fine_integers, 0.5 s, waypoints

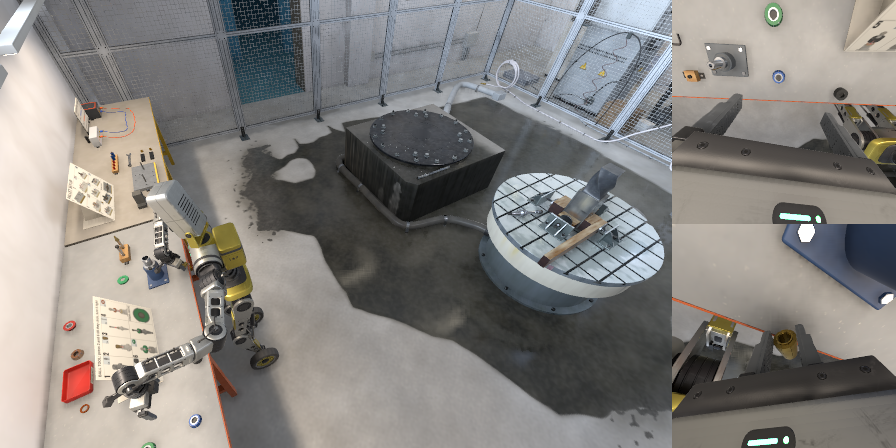R 235 -219 37, -17 -16 -97, 67 -74 0, 32. L 337 593 343, 0 0 -100, -18 -98 0, 110. Base. Camera -85 1143 1570, -32 -61 -73, -89 45 1
23544,-21928,3667,28338,10990,-3380,3193,33736,59299,34317,-31281,2764,46,11000,0,0,0

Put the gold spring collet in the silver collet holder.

25524,-21853,10827,30862,3195,-2649,10,33735,59314,34320,-31277,2605,-22,11000,17,-18,-3
